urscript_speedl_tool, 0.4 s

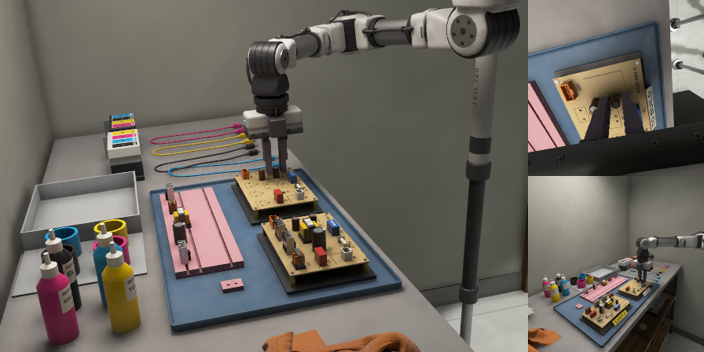R -6 434 1185, 0 100 0, 97 0 23, 18. Base. Camera 490, -3 36 93, 100 7 0

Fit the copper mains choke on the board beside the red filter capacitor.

speedl(in_tool([-0.011, -0.046, -0.070, 0.00, 0.00, 0.00]), a=5)
rq_move(192)
set_base([0.000, 0.000, 0.000])
